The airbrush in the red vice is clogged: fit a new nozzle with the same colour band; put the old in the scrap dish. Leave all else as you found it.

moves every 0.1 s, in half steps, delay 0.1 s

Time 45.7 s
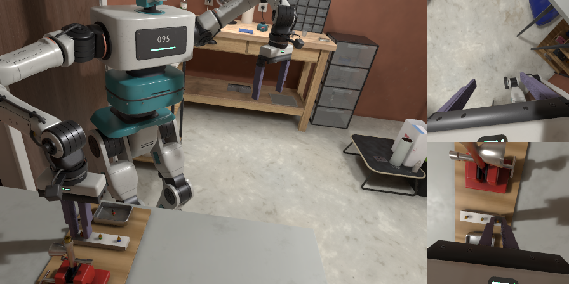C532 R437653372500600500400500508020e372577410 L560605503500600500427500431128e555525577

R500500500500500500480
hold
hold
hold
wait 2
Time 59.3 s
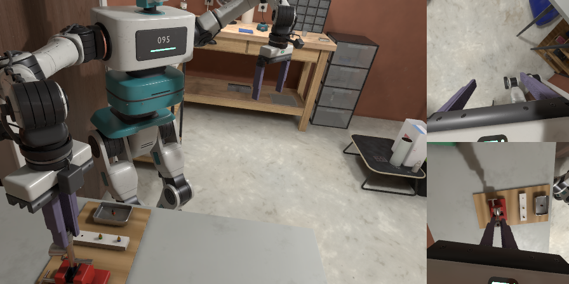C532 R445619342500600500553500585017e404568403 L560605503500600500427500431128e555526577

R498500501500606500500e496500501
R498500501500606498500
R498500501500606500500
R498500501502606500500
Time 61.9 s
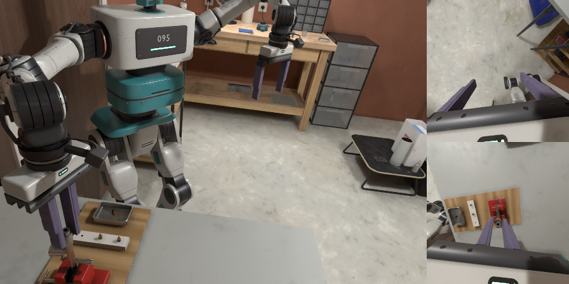C532 R445619342500600500471500404025e405569403 L560605503500600500427500431128e555525577

R500500498500398500500
R500500500500398500500
R502500500500398500500
R500500500500398500500e496492499 Le498500500
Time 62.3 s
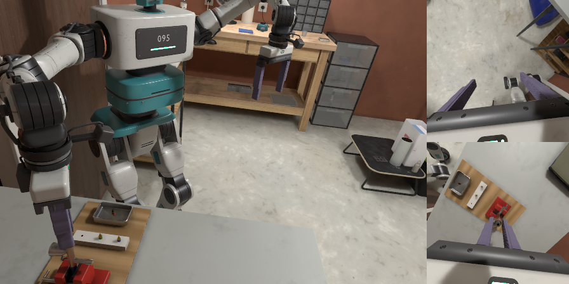C532 R445619342500600500548500412025e405569403 L560605503500600500427500431128e555525577

R500500500500398500500
R500500500500398500500
R500500500500398500500
R500500500500400500500
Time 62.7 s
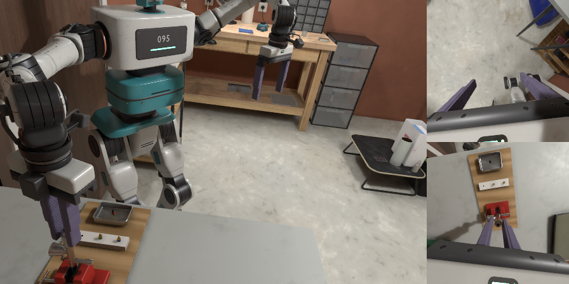C532 R445619342500600500596500472025e404568403 L560605503500600500427500431128e555525577

R500500500500400500500
R500500500500398500500
R500500500500398500500e500490502
R500500500500398500500
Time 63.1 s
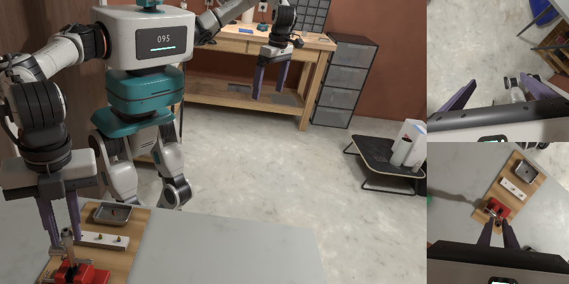C532 R445620342500600500583500556025e404568403 L560605503500600500427500431128e555525577

R500500500500398500500
R500500500500398500500
R500500500500398500500
R500500500498398500500
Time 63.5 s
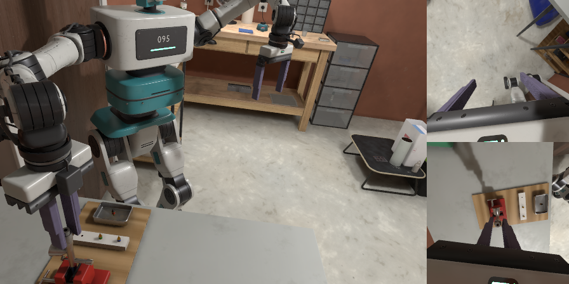C532 R445619342500600500528499596025e404567403 L560605503500600500427500431128e555525577

R500500500498398500500
R500500500500398500500e500490500
R500500500500398502500
R500500500500398500500
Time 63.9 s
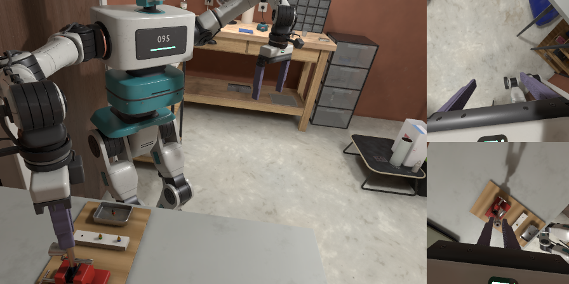C532 R445619342500600500444500583025e404566403 L560605503500600500427500431128e555524577

R500502500500400500500
R502500500500400500500
R500500500500398500500
R500500500500404500500
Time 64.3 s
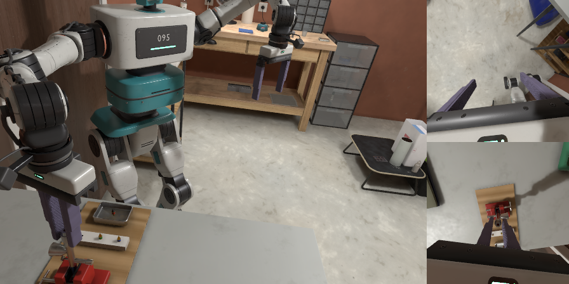C532 R445620342500600500404500529025e404566403 L560605503500600500427500431128e555524577

R500500500500442500500
R500500500500480500500
hold
R500500500500502500475
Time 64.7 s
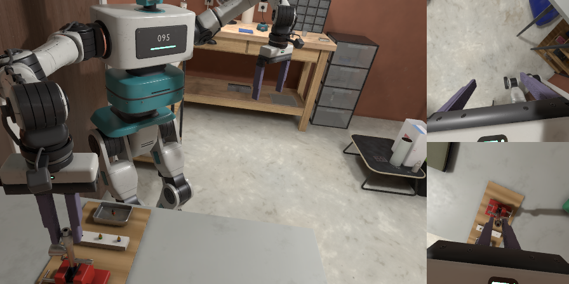C532 R445620342500600500401500483025e404566403 L560605503500600500427500431128e555524577

hold
hold
hold
hold
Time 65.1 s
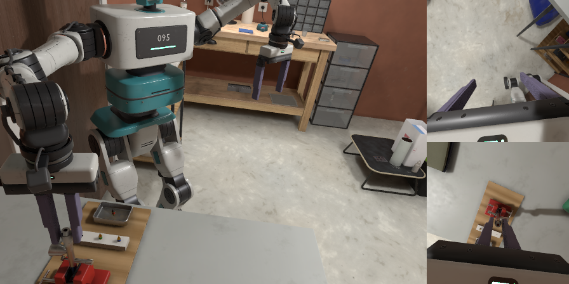C532 R445620342499600500401500484017e404566403 L560605503500600500427500431128e555524577

hold
R500500500500506500500
R500500500500542500500
R500500500500582500500e500496502
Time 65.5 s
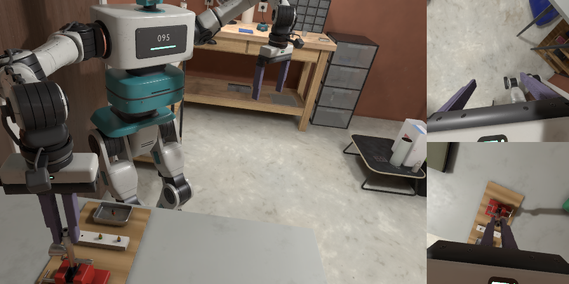C532 R445620342500600500400500490017e404567403 L560605503500600500427500431128e555524577

R500500500500598500500
R500500500500602500500
R500500500500602500500
R500500500500602500500
